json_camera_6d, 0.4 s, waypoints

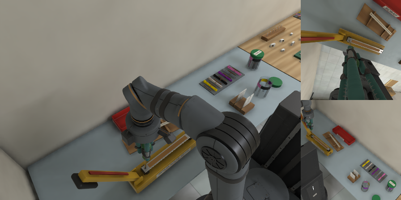R -16 182 770, 3 66 75, -22 -73 65, 31. Base. Camera 924, -4 -66 -75
{"arm": {"position": [-0.016, 0.182, 0.770], "rotation": [-0.975, 0.186, -0.126, -0.222, -0.729, 0.647], "gripper": 0.031}, "base": [0.000, 0.000, 0.000]}

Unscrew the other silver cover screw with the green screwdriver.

{"arm": {"position": [-0.014, 0.175, 0.778], "rotation": [-0.399, 0.700, -0.593, -0.916, -0.278, 0.288], "gripper": 0.019}, "base": [0.000, 0.000, 0.000]}
